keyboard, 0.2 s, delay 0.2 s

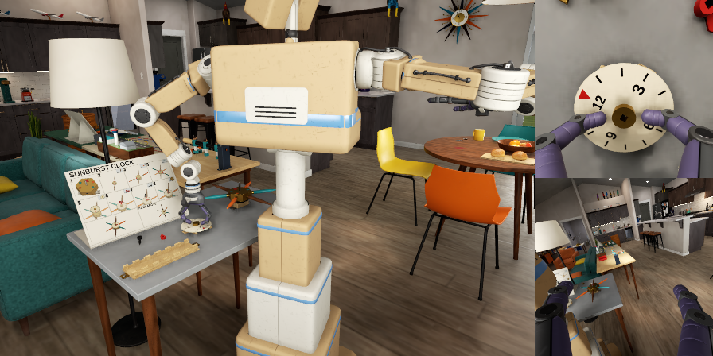R 576 143 1170, -55 14 82, 82 27 50, 126, tips 0 -74 146, 0 74 147. L -305 623 1319, 0 100 0, -97 0 24, 40, tips 0 29 130, 0 -28 130. Base. Camera 637, -1 31 95, 100 2 0

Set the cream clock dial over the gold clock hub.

L> x11 thumb 0 -6 0 index 0 6 -1
